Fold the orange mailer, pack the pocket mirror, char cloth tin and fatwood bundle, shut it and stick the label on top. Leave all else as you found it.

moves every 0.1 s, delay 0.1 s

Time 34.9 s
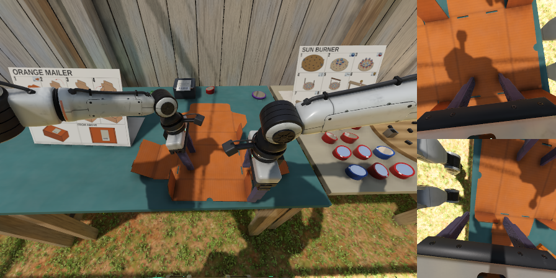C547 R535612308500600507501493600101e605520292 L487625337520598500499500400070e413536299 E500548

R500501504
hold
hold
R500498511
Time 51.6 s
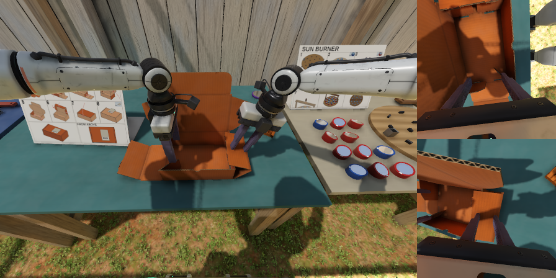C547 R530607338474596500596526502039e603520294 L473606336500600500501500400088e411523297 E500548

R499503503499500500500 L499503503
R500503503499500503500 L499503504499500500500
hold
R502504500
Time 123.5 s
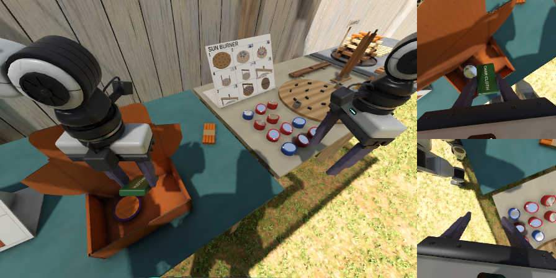C547 R583589315500600500499500600091e633516259 L462587294499600501600501502057e391508277 E500548

hold
hold
B500500501
B500500507
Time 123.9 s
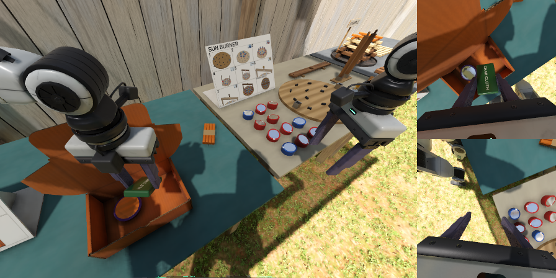C547 R583589315500600500499500600091e633516259 L463589294500600500600500500057e391509278 E500548

B501500518
B502500532
R499500501 L499500500 B503500544
R498500501 B504500554
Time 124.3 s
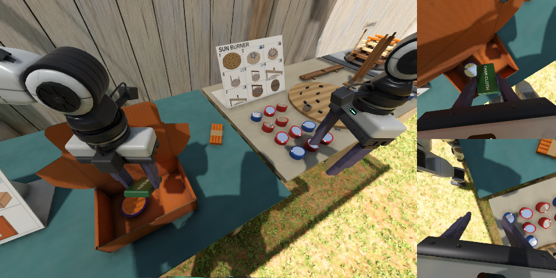C547 R583589315500600500499500600091e633516256 L463589294500600500600500500057e392509280 E500548

B504500563
B504500569
L499500499 B505501573
B505501575
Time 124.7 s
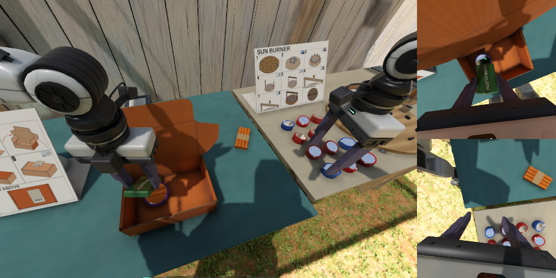C547 R583589315500600500499500600091e634516255 L463589294500600500600500500057e393509281 E500548

B505500574
B504500570
B504500564
B503500557
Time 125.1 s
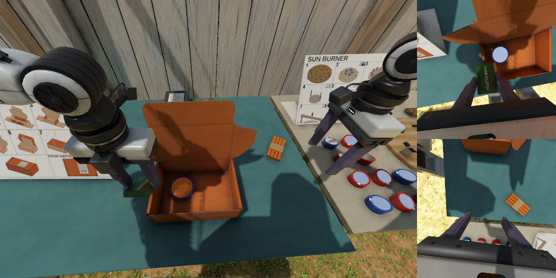C547 R583589315500600500499500600091e632516259 L463589294500600500600500500057e391509277 E500548

B503500547
L501499500 B502500535
R501500500 B502500523
hold
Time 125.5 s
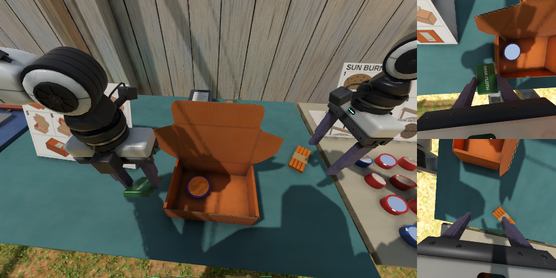C547 R583589315500600500499500600091e633516258 L463589294500600500600500500057e391509278 E500548

R501500499 L501500501
R501500499
hold
hold
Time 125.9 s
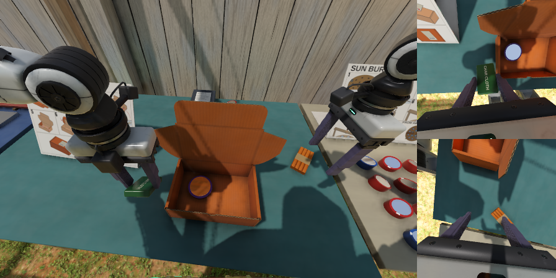C547 R583589315500600500499500600091e632516259 L463589294500600500600500500057e391509278 E500548

L500490500
L500479500
L500476500
L500480500
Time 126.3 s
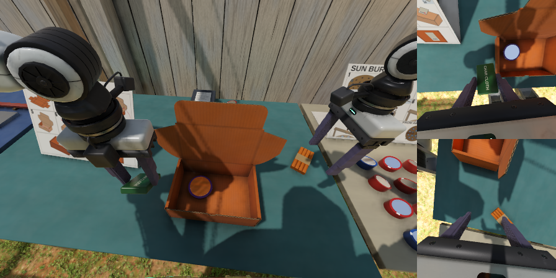C547 R583589315500600500499500600091e633516259 L463583294500600500600500500057e391508277 E500548

L500488500
L500496500
hold
hold
B499500499
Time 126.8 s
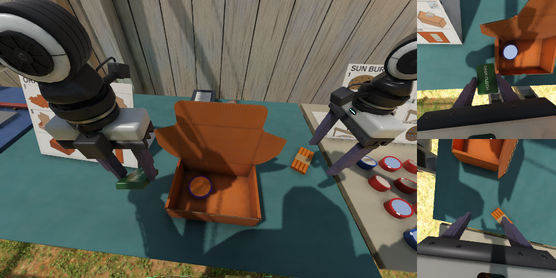C547 R583589315500600500499500600091e633516259 L463578294500600500600500500057e391506276 E500548

B491500496
B477500491
B462500486
B451501481
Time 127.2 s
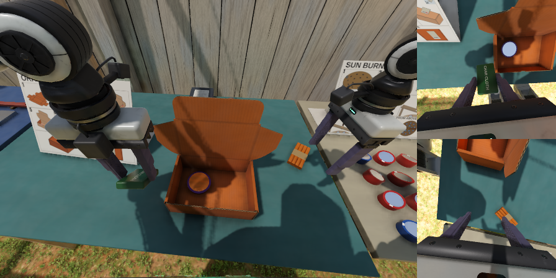C548 R583589315500600499499501600091e632516261 L463579294500600500600500500057e391506277 E500548

B445501478
R500500499 B445501478
B450501481
R500500501 B460501484
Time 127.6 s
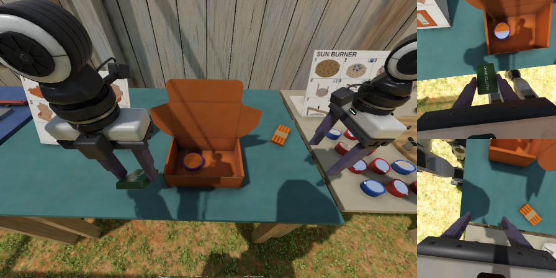C547 R583589315500600500499500600091e632517263 L463579294499600500600501500057e390506278 E500548

B474501489
hold
hold
hold
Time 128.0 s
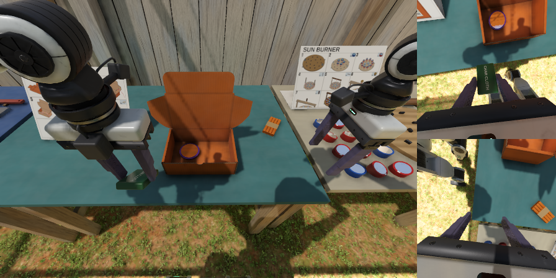C547 R583589315500600500499500600091e633517259 L463578294500600501600500500057e391506276 E500548

hold
hold
hold
hold
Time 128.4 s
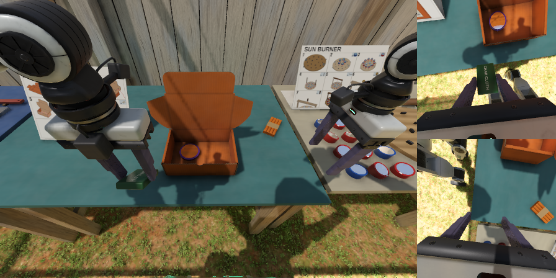C547 R583589315500600500499500600091e633516259 L463579294500600500600500500057e391506276 E500548

L509504510504500500500
L519509521509500500500
L529513532515500500500
L537516541519500500500
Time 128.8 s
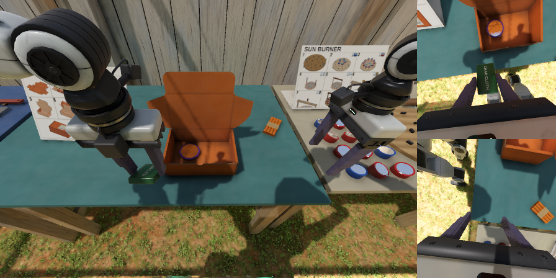C547 R583589315500600500499500600091e633516259 L469581301499600509600501501057e395505279 E500548

L541517545521500499500
L542517547521500499500e546498525
L542517547522500499500
L542516546522500499500
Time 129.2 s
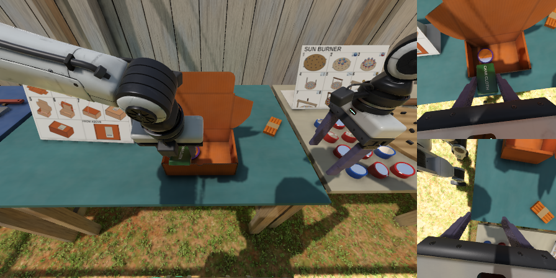C547 R583589315500600500499500600091e633516259 L486589320498592538600501501057e413504291 E500548

L542515544521501499500
L539514542520501499500
L531511533516500499500e539513509
L521507523512500499500
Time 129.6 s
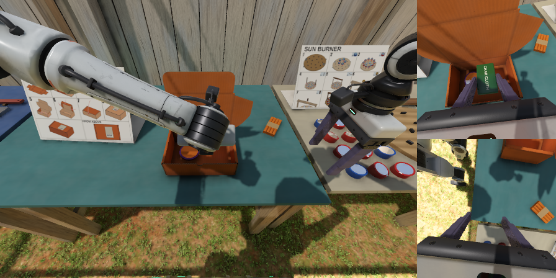C547 R583589315500600500499500600091e633516259 L503596339499577563600501501057e435509299 E500548

L511503512
hold
hold
hold
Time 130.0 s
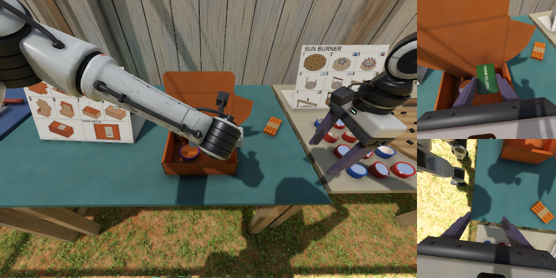C547 R583588315500600500499500600091e633516259 L507597343499572569600500501057e442512301 E500548

hold
hold
hold
L499500501
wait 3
L500513498
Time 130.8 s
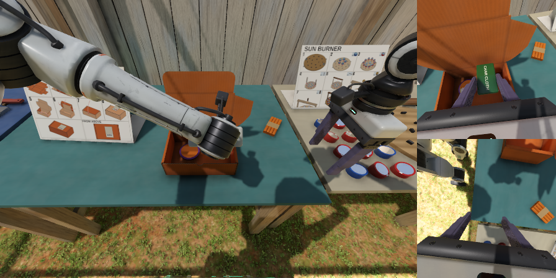C547 R583588315500600500499500600091e633516259 L507597344499572569600500501057e442512301 E500548

L499528496
L499539497501501500500e509524506
L500541499e511525505
L501535499e508523504
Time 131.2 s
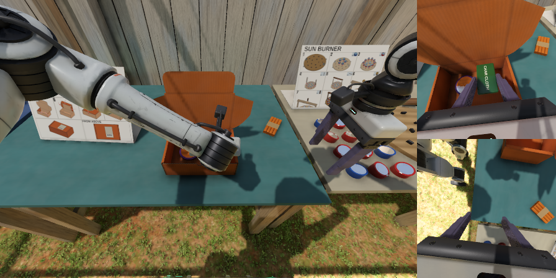C547 R583589315500600500499500600091e633516259 L507608343499572570600500501057e444519303 E500548

L500525499e506517502
L499518500
L500514500
L500508500
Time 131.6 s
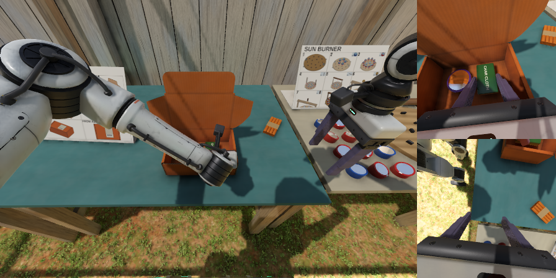C547 R583589315500600500499500600091e633516259 L507620342500572570600500500057e447527304 E500548

hold
hold
R500500500500500500487 L500501500500500500510
hold
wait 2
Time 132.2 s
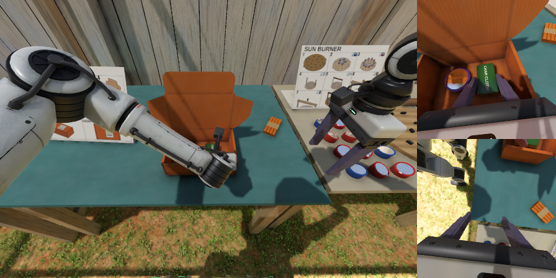C547 R583589315500600500499500600091e633516259 L507622342500572570600500500057e447528304 E500548

hold
hold
R500501502500502500500 L500497500
R499503511501509501500 L500486500
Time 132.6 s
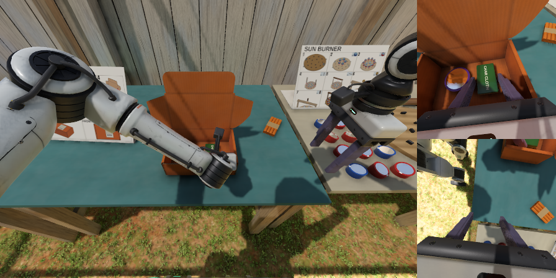C547 R583589315500600500500500600078e633516259 L507622342500572570600500500067e447529304 E500548

R498506521502518501500 L500473500
R497509533504528502500 L500460500e492471496
R496512542505536502500 L498452501499500501500e489465494
R497513545506540503500 L492457499498504502500e480466492
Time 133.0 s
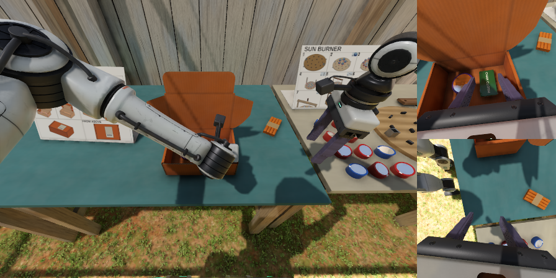C547 R582592326498600504532497595078e630516263 L507608342500572570600500500067e445521303 E500548

R497513546506540503500 L483469497496509504500
R497512547506540503500 L467481495493517507500
R496512546506539502500e478499526 L452490493490525510500e433476477
R496511542506536502500e478499524 L446495491488528511500e433476468
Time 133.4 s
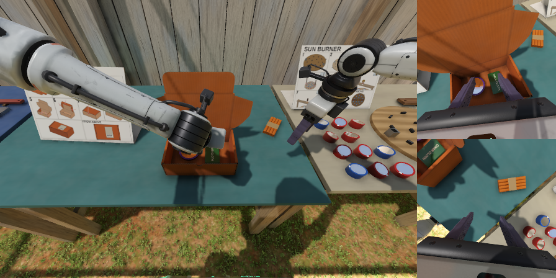C547 R581598346499599512581493558078e622516275 L496596341507577563598507480067e430508298 E500548

R498510538506533502500e479501522 L448496489488527511500e444478464
R500510535505531502500e479503520 L450496489489526511500e453484464
R499509533505529502500 L451496491490525511500
R498508532505528502500 L452496492490524511500e461508473
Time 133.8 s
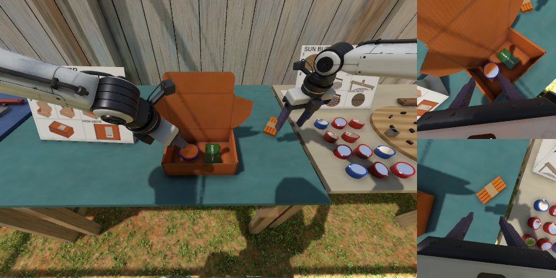C547 R580602363504598518599494512078e612516285 L473594336516588544580515441067e404499283 E500548

R498509532505528502500 L451496491489525511500e460523477
R498509534504529502500 L447496490488527512500e463533480
R499509534504529502500 L442496489488529512500e471532482
R499508529504526501500 L436495488487531513500
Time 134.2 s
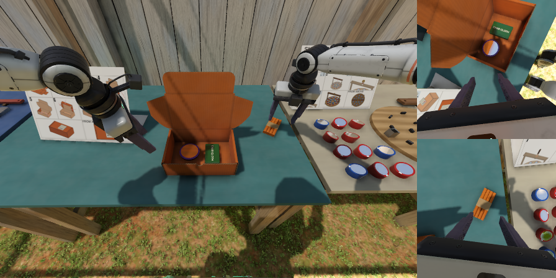C547 R579606377510597521595497469078e601520294 L451592332514596523548514413067e386507272 E500548

R499506522504520501500 L434493488487532514500
R500503513503511501500 L445494490489527513500
L460496493492519510500
L478498496495510506500
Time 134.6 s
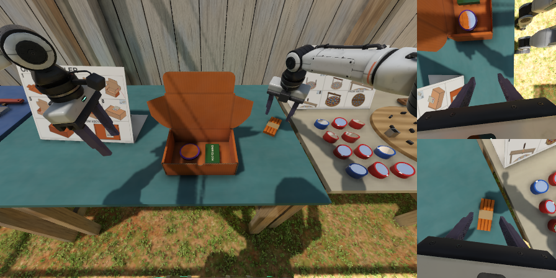C547 R579608385513597521584500446078e590526300 L427589327504600503506502400067e380513265 E500548

L492499499
R500500500
hold
R500502500
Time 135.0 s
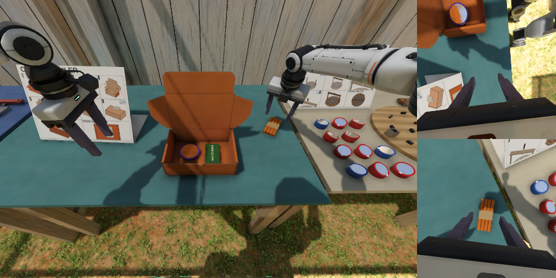C547 R579608385513597522584501446078e590526300 L423589326501600500501500400067e380514265 E500548

R501512501
R501523501
R501529502
R502529503
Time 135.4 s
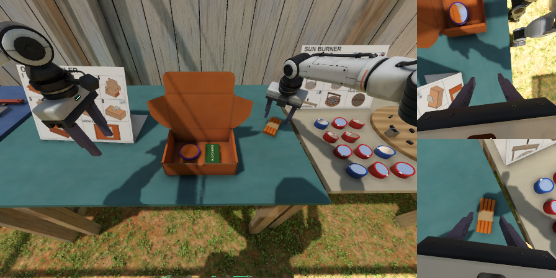C547 R579615385513597522584500446078e589529300 L423589326500600500501500400067e380513266 E500548

R502523503
R501516502
R500509501
hold
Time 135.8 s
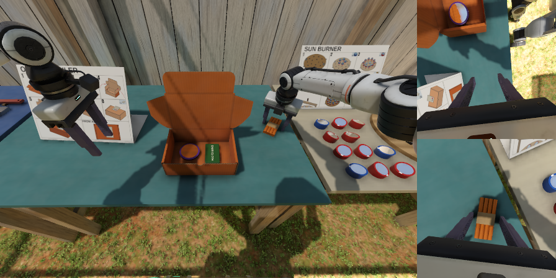C547 R580624386513597522584500446078e587536302 L423589326500600500501500400067e380513266 E500548

hold
hold
R501500500500501499468
hold
R500500500500500500500
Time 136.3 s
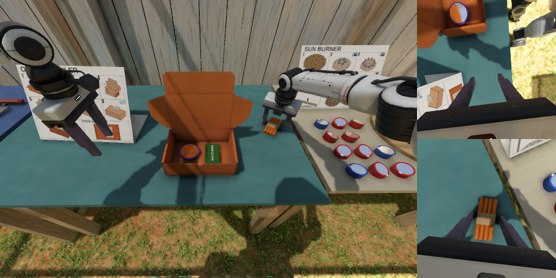C547 R580625386514597522584500446078e586537302 L423589326500600500501500400067e380513266 E500548

hold
hold
hold
R499492499500500500491e500492500 Le500500500
R499479499e503482499
